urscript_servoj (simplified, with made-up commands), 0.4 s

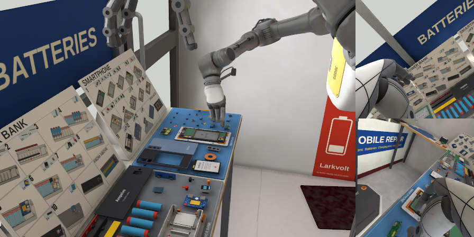R joints 49 57 -65 119 98 -58 -39, 455 -129 896, -17 -1 -99, -20 98 2, 21, tips 15 24 122, 17 77 124, 7 47 80, -11 44 71. L joints 16 94 27 117 94 -94 33, 483 505 1346, 0 0 -100, -100 0 0, 104, tips 9 10 133, 25 -112 135, 6 -113 135, -11 -113 131. Torso joints 794. Base. Camera 299 1016 1464, 25 -87 -43, -96 -27 -1
right: servoj([0.8597, 0.9870, -1.1369, 2.0716, 1.7173, -1.0209, -0.6813])
right: rq_move(202)
right: set_thumb([0.015, 0.024, 0.122])
right: set_index([0.017, 0.077, 0.124])
right: set_middle([0.007, 0.047, 0.080])
right: set_ring([-0.011, 0.044, 0.071])
left: servoj([0.2798, 1.6377, 0.4710, 2.0413, 1.6329, -1.6432, 0.5711])
left: rq_move(0)
left: set_thumb([0.009, 0.010, 0.133])
left: set_index([0.025, -0.112, 0.135])
left: set_middle([0.006, -0.113, 0.135])
left: set_ring([-0.011, -0.113, 0.131])
set_torso([0.794])
set_base([0.000, 0.000, 0.0000])

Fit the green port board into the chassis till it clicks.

right: servoj([0.8622, 0.9987, -1.1306, 2.0275, 1.7814, -1.0829, -0.8052])
right: rq_move(203)
set_base([0.000, 0.000, 0.0003])
